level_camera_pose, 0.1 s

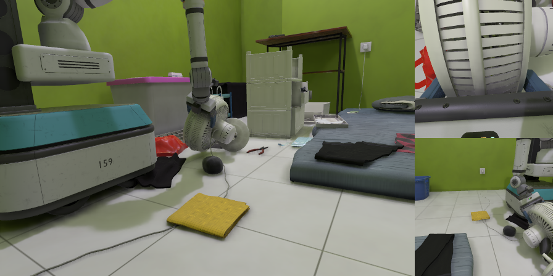R -31 123 1064, -4 75 67, 82 41 -41, 101. Camera 309, -1 19 98, 100 5 0
R492531516496575567582541459101

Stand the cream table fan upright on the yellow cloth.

R492525513496582557587530462093
